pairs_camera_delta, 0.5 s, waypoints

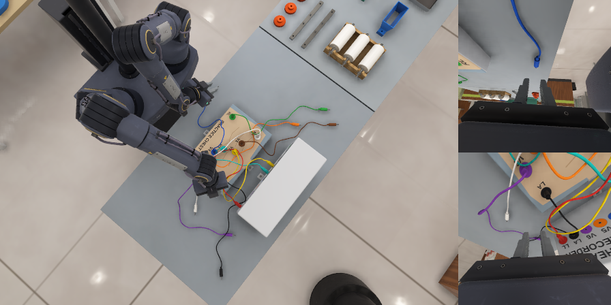R -53 148 1113, 10 46 88, 96 -27 3, 22. L -69 -269 1263, 52 -39 77, -70 -70 12, 22. Base. Camera 2131, -1 -15 -99

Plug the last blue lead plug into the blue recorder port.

R: position x=-77 y=+61 z=+58 rotation rx=+0.0 ry=+2.4 rz=+17.7 | L: position x=+0 y=+0 z=+0 rotation rx=-0.1 ry=-0.1 rz=+0.1 | base forward=+0 left=+0 turn_left=+0.0
